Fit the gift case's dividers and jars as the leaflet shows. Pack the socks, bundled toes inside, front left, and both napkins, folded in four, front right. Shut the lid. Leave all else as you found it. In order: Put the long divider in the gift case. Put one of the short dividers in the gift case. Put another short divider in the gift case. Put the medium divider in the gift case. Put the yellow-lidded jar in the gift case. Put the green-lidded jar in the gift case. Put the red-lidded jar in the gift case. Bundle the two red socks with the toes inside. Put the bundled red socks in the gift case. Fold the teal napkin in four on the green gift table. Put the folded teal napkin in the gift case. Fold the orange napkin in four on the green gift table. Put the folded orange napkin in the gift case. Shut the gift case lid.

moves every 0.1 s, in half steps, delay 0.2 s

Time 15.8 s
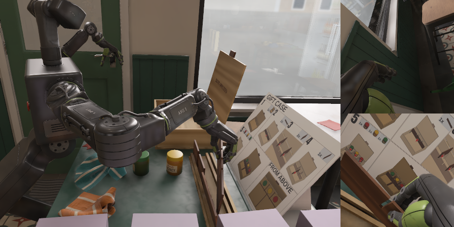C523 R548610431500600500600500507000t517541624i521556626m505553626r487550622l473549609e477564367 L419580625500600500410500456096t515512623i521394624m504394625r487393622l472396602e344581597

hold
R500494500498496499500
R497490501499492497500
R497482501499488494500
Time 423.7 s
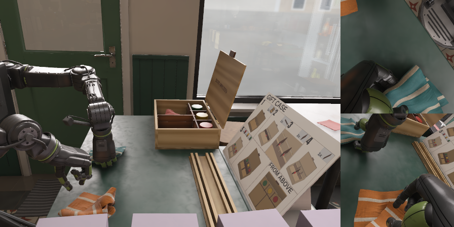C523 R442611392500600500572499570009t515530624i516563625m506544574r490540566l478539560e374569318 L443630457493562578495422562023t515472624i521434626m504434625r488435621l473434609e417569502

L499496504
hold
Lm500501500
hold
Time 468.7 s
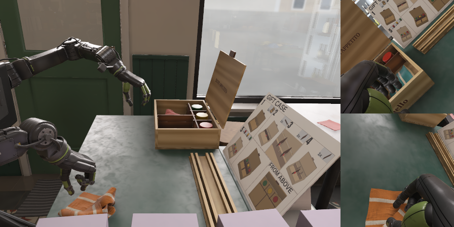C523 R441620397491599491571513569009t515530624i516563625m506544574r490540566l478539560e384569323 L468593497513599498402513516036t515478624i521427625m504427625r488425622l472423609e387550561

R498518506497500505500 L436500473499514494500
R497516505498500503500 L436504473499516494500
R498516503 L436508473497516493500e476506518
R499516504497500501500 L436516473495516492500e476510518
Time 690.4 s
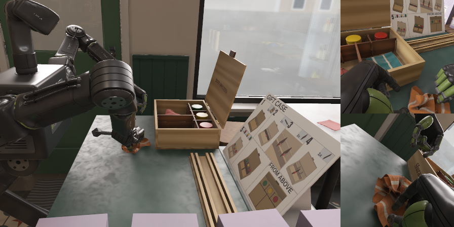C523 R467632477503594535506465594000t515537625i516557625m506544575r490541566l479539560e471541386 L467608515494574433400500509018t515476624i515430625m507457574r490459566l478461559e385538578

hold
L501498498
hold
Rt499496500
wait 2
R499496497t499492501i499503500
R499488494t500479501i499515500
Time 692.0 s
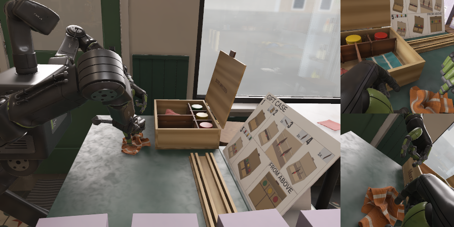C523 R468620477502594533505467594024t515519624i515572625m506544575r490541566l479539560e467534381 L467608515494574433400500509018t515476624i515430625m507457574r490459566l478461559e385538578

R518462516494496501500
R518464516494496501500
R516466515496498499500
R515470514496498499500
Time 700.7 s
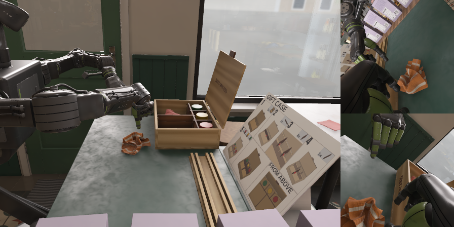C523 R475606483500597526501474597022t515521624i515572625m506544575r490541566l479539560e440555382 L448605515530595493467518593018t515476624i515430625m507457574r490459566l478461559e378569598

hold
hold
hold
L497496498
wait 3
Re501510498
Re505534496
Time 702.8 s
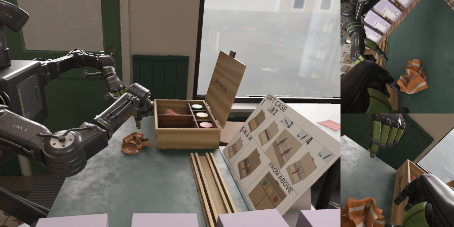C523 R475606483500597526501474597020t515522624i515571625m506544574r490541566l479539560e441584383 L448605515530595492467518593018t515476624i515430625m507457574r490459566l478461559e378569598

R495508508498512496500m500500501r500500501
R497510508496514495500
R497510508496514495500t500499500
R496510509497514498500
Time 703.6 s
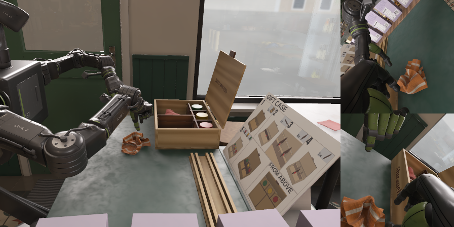C523 R474610487509597521517478596020t515522624i515571625m506544575r490540566l479539560e442584384 L448605515530595492467518593018t515476624i515430625m507457574r490459566l478461559e378569598

R496510509498514496500
R496510509497514498500
R496510509497514498500
R496510509496514495500e506492513
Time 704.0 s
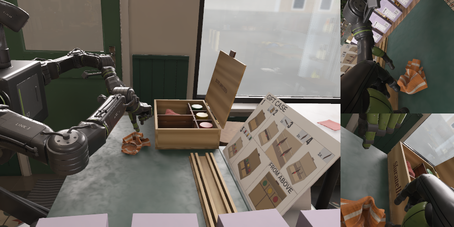C523 R474613489514598517527479594020t515522624i515571625m506544575r490540566l479539560e442583385 L448605515530595492467518593018t515476624i515430625m507457574r490459566l478461559e378569598

R497512508496514495500
R496510509498514496500
R496510509498514496500
R497510508496514495500
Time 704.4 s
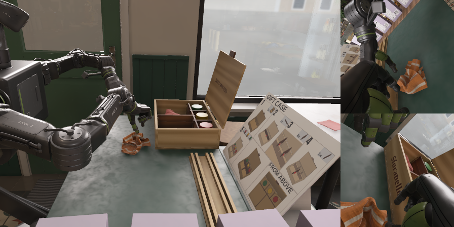C523 R474616492518598513537481591020t515522624i515571625m506544575r490540566l479539560e443583388 L448605515530595492467518593018t515476624i515430625m507457574r490459566l478461559e378569598

R497510508496514495500
R496508509498512496500
R496506507498510499500
R498504503498506499500
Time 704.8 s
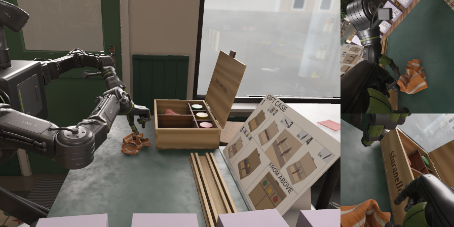C523 R474619494522597508546482587020t515522624i515571625m506544575r490540566l479539560e444584392 L448605515530595493467518593018t515476624i515430625m507457574r490459566l478461559e378569598

hold
hold
hold
R498498499497500501500
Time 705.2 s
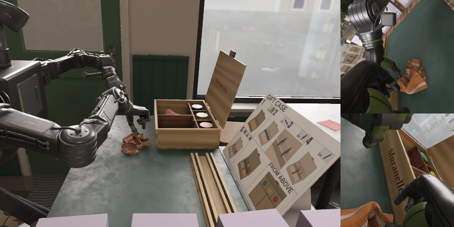C523 R474620495523597506550483585020t515522624i515571625m506544575r490540566l479539560e445585395 L448605515530595492467518593018t515476624i515430625m507457574r490459566l478461559e378569598

R498500499496500502500
R498502499495500504500
R498502496493500503500
R499500497493500503500
R499502497492500505500
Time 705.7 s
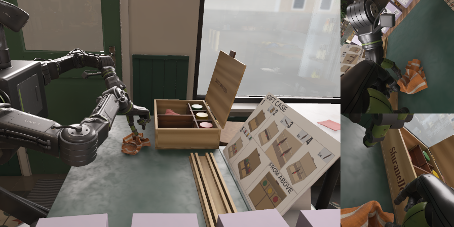C523 R474620495522598503550486585020t515522624i515571625m506544575r490540566l479539560e445584396 L448605515530595492467518593018t515476624i515430625m507457574r490459566l478461559e378569598

R498502499492500505500
R498502499492500505500
R498502499492500505500
R499504497492500505500
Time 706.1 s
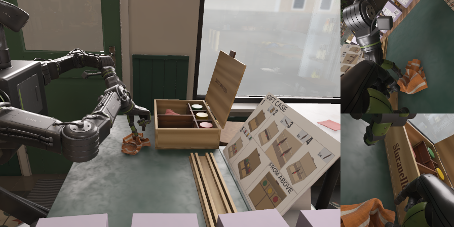C523 R474621495519598498551492586020t515522624i515571625m506544575r490540566l479539560e446582398 L448605515530595493467518593018t515476624i515430625m507457574r490459566l478461559e378569598

R499504497492500505500
R498508499492500505500
R498512499493500503500
R498512499495500504500
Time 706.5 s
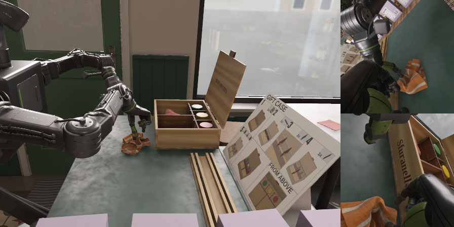C523 R474623494515598491551500586020t515522624i515571625m506544575r490540566l479539560e446581401 L448605515530595493467518593018t515476624i515430625m507457574r490459566l478461559e378569598

R498512499495500504500
R498508499496500502500
R498504499497500501500
hold
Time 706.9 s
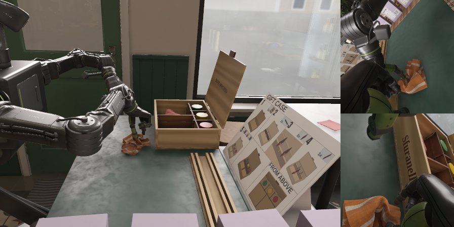C523 R474626494512598487551505586020t515522624i515571625m506544575r490540566l479539560e447581403 L448605515530595493467518593018t515476624i515430625m507457574r490459566l478461559e378569598

hold
hold
Rt500505500i500495500
hold
Rt500505500i500495500
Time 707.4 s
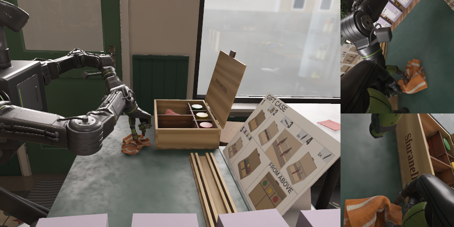C523 R474626494512598485551507586020t515522624i515571625m506544575r490540566l479539560e447582404 L448605515530595492467518593018t515476624i515430625m507457574r490459566l478461559e378569598

Rt500504500i500495500
Rt500504500i500495500
Rt500504500i500494500
Rt500504500i501494500
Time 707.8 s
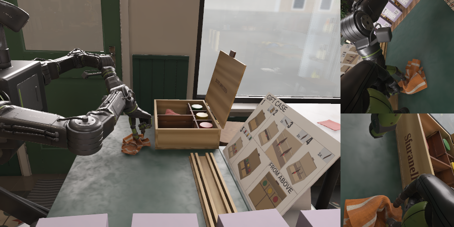C523 R474626494512598485551507586010t515529624i515564626m506544575r490540566l479539560e447582404 L448605515530595492467518593018t515476624i515430625m507457574r490459566l478461559e378569598

Rt500504500i501494500
Rt500504500i501494500
Rt500504500i501494500
Rt500504500i501494499
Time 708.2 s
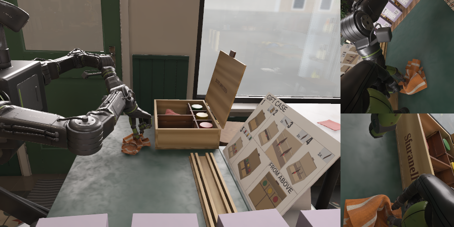C523 R474626494512598485551507586002t515533624i516557626m506544575r490540566l479539560e447582404 L448605515530595492467518593018t515476624i515430625m507457574r490459566l478461559e378569598

Rt500505500i501493498
Rt499505500
Rt500506500
Rt500508499
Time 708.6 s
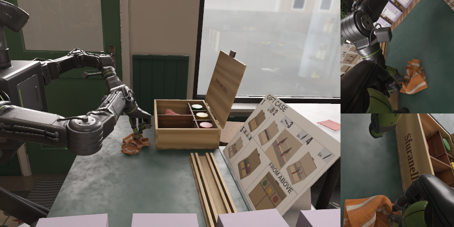C523 R474626494512598485551507586000t515536625i517552626m506544575r490540566l479539560e447582404 L448605515530595492467518593018t515476624i515430625m507457574r490459566l478461559e378569598

Rt500508497i500495498m500500499r500500499l500500499
Rt501515495i501488496m500500497r500500497l500500497
Rt502520492i503481492l501500497
Rt503521492i504480492m500500497r500500497l501501497
Rm500500497r500500497l501501497
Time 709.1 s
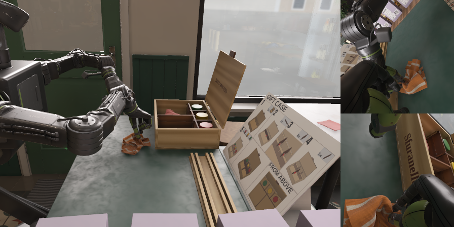C523 R474626494512598485551507586000t514538625i516552626m506544573r490540565l478539559e447582404 L448605515530595492467518593018t515476624i515430625m507457574r490459566l478461559e378569598

Rm500500497
Rm500500497r500500497l500500498
Rt503522492m500500497l500500498
Rm500500497r499500497l500500498
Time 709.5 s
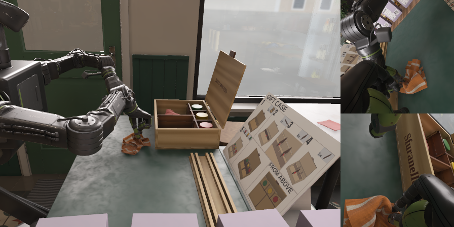C523 R474626494512598485551507586000t514537625i517551625m506544570r491540562l479540555e447582404 L448605515530595492467518593018t515476624i515430625m507457574r490459566l478461559e378569598

Rm500500497l500501498
Rm500500497r500501498
Rl500501499
Rm500501498r500501499l500501499
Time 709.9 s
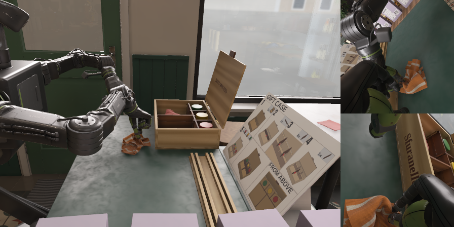C523 R474626494512598485551507586000t514537625i517551625m507544565r490540558l479541553e447582404 L448605515530595492467518593018t515476624i515430625m507457574r490459566l478461559e378569598

Rr499501499
hold
Rr500501499
Rr500501499
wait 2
R499494497
R498488496502498501500
R499478494502494501500
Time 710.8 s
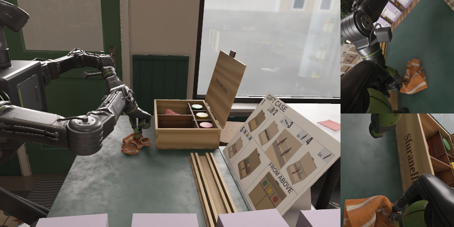C523 R474626494512598485551507586000t514537625i517551625m506545563r490543556l478542551e447582404 L448605515530595492467518593018t515476624i515430625m507457574r490459566l478461559e378569598

R499472494502492501500
R498468492504492501500
R498466492504492501500
R501464491503490502500
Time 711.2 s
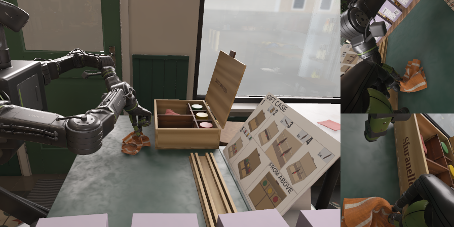C523 R474623494512598487547506588000t514537625i517551625m506545563r490543556l478542551e447580403 L448605515530595492467518593018t515476624i515430625m507457574r490459566l478461559e378569598

R502468489503490502500e499484490
R505472489503490502500e499486487
R506474487503488502500e499490487
R507478486502488504500
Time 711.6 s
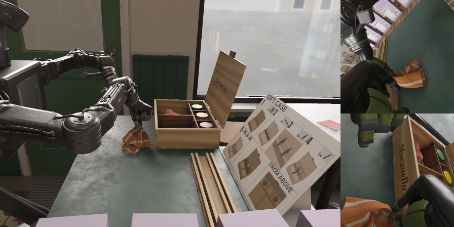C523 R474616492511599490541504591000t514537625i517551625m506545563r490543556l478542551e447577400 L448605515530595492467518593018t515476624i515430625m507457574r490459566l478461559e378569598

R509478487502490504500
R510482485502490504500
R511484483502488504500
R511484483502488504500
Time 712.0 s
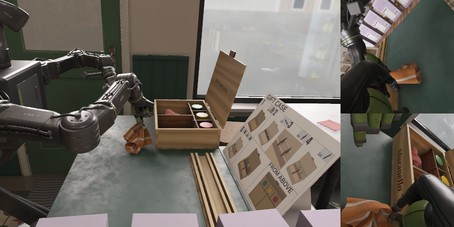C523 R476611490510599493533503594000t514537625i517551625m506545563r490543556l478542551e446576397 L448605515530595492467518593018t515476624i515430625m507457574r490459566l478461559e378569598

R512482486502488504500
R512482486502488504500
R510482485502490504500
R511484483502490504500
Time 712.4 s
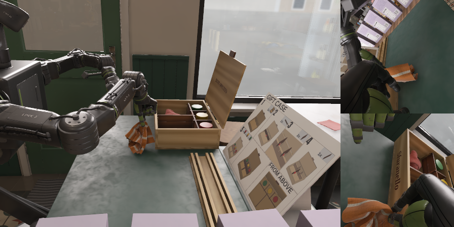C523 R479608487507600495524503597000t514537625i517551625m506545563r490543556l478542551e446575396 L448605515530595492467518593018t515476624i515430625m507457574r490459566l478461559e378569598

R511484483502488504500
R510484485501488503500
R510482485501488503500
R512482486502488504500
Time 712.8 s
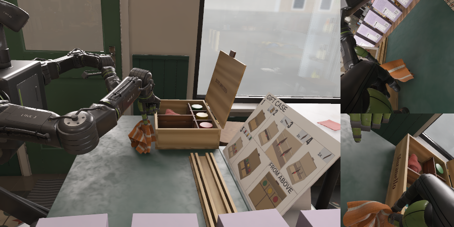C523 R481604484504600498516502599000t514537625i517551625m506545563r490543556l478542551e446575395 L448605515530595492467518593018t515476624i515430625m507457574r490459566l478461559e378569598

R512482486502490504500
R510484485502490504500
R507486486503490502500
R504490491502494501500
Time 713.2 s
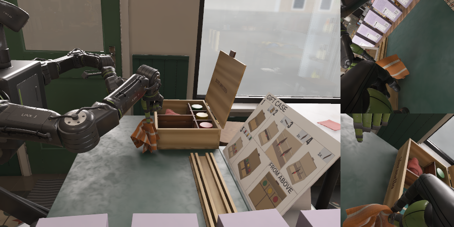C523 R484601481502600499507501600000t514537625i517551625m506545563r490543556l478542551e446574396 L448605515530595492467518593018t515476624i515430625m507457574r490459566l478461559e378569598

R503492492500496500500
R501494496500498500500
hold
hold
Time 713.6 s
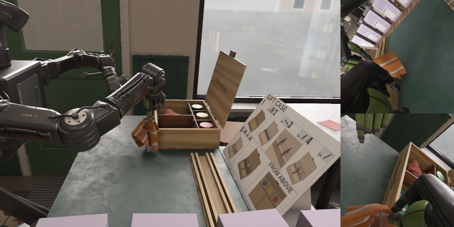C523 R485599480500600500502500600000t514537625i517551625m506545563r490543556l478542551e446574397 L448605515530595493467518593018t515476624i515430625m507457574r490459566l478461559e378569598

hold
hold
hold
hold
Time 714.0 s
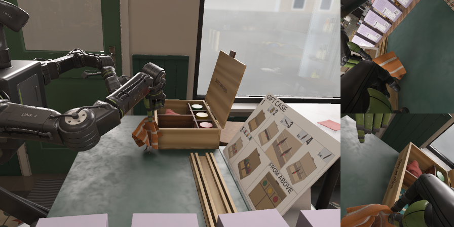C523 R486599479500600500501500600000t514537625i517551625m506545563r490543556l478542551e446574397 L448605515530595492467518593018t515476624i515430625m507457574r490459566l478461559e378569598

hold
hold
hold
hold
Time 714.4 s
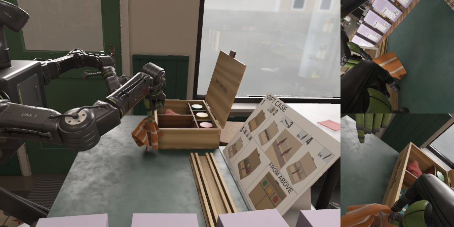C523 R486599479500600500501500600000t514537625i517551625m506545563r490543556l478542551e446574397 L448605515530595492467518593018t515476624i515430625m507457574r490459566l478461559e378569598

hold
hold
L499496490503498499500t500504500i500497500
L502494482504496498500
L506492468505494496500
